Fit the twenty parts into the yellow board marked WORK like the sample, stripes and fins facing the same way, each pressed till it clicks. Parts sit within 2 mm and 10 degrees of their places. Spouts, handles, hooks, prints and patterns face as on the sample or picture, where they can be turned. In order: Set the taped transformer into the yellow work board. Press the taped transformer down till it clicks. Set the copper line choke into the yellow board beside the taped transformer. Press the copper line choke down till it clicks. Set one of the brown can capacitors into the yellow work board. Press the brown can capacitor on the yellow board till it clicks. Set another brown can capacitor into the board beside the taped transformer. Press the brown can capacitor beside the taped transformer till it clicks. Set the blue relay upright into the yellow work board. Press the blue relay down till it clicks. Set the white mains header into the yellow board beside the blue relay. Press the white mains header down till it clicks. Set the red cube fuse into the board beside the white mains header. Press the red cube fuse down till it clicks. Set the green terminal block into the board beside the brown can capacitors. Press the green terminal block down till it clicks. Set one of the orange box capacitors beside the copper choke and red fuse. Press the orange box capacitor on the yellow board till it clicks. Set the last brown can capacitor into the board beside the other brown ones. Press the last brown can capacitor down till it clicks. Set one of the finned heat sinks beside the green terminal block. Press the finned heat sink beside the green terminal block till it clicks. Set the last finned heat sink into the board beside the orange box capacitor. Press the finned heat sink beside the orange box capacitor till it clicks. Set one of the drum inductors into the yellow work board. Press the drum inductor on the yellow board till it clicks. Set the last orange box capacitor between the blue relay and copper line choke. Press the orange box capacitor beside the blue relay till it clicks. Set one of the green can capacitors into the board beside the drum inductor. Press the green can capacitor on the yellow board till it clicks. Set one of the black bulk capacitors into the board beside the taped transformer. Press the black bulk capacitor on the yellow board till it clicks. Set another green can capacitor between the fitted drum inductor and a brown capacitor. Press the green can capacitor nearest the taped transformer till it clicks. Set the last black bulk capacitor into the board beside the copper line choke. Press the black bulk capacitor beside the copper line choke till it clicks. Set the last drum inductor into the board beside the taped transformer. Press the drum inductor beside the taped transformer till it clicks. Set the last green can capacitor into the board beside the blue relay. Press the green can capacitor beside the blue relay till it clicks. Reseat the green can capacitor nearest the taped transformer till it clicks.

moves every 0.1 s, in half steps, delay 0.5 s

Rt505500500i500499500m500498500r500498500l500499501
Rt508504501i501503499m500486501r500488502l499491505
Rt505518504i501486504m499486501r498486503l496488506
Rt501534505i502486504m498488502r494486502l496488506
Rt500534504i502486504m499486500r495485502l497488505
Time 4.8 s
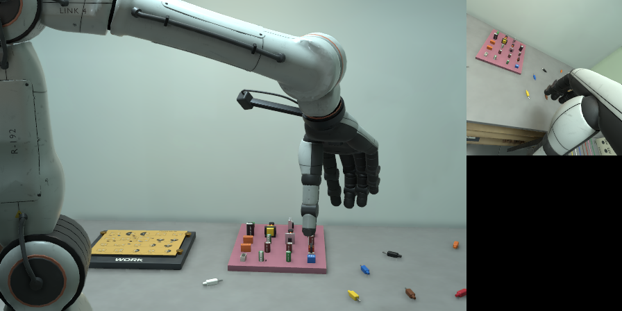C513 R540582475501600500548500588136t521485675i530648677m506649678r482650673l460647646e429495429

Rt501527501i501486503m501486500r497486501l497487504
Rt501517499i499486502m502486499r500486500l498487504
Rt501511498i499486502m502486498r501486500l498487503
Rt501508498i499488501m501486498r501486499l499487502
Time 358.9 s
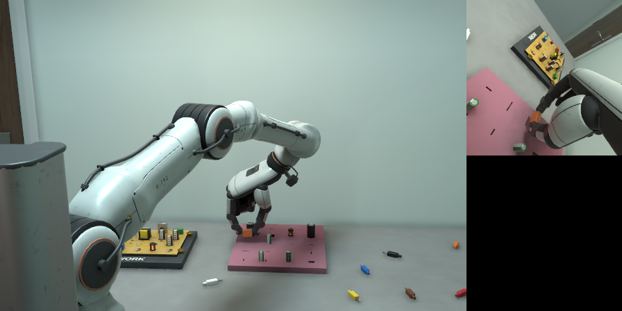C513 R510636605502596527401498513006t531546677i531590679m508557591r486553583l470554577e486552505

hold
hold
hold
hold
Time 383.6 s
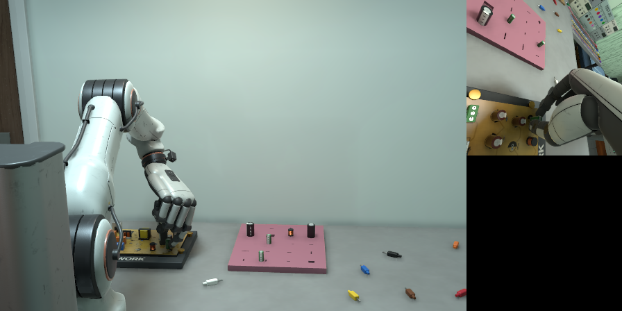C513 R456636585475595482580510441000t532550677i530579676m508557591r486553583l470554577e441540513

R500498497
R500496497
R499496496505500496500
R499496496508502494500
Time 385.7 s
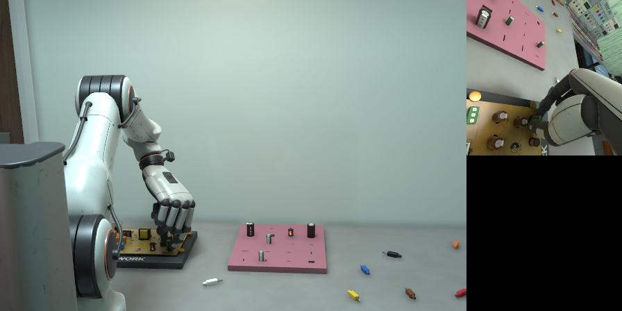C513 R456637585479597486580509441000t532550677i530579676m508557591r486553583l470554577e440537511

R503500497
hold
hold
hold
Rt502496500i499502500
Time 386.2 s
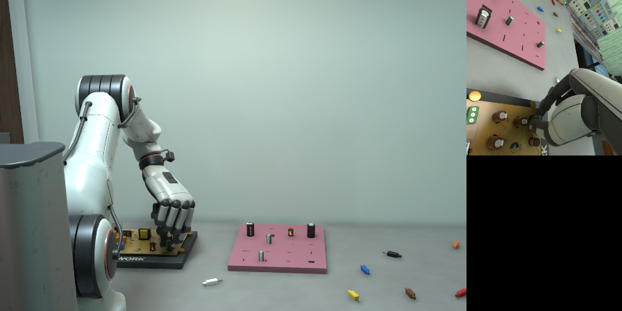C513 R456637585479597486580509441000t532550677i530579676m508557591r486553583l470554577e440537511

Rt503496500
Rt503496500i499502500
Rt501499500i500502500
Rt497501500i501503500
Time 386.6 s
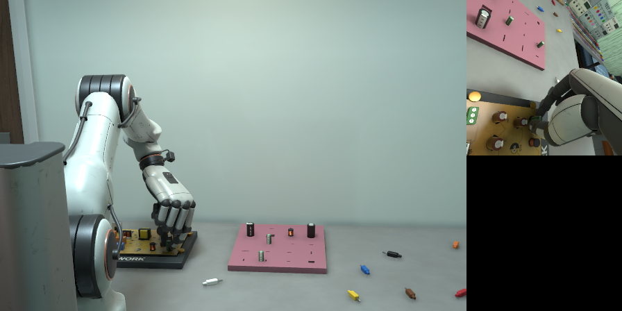C513 R457637585479597486580509441000t532550677i530579676m508557591r486553583l470554577e440537511

Rt496502500i501504501
Ri501501501
Rt498501500i500498500
Ri500498500
Ri500500501
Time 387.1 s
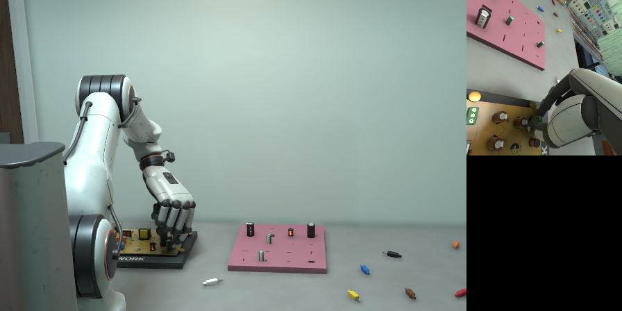C513 R457638585479597486580509441003t534546677i529581676m508557591r486553583l470554577e440537511

Ri500501501
Ri500501501
hold
R499496498i500501500
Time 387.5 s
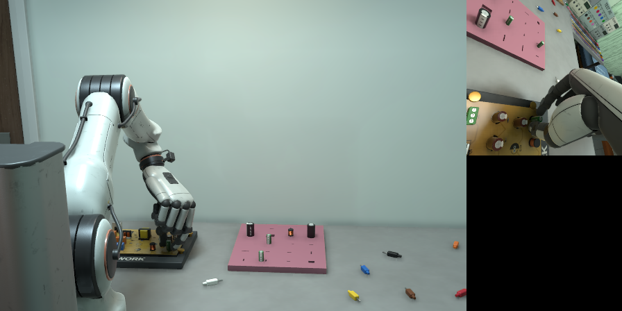C513 R457638585479597486580509441001t530547677i530583677m508557591r486553583l470554577e440537511

R497494500
R497486500502500499500
R499478498503500497500
R499472496505500493500
R500472494507500489500
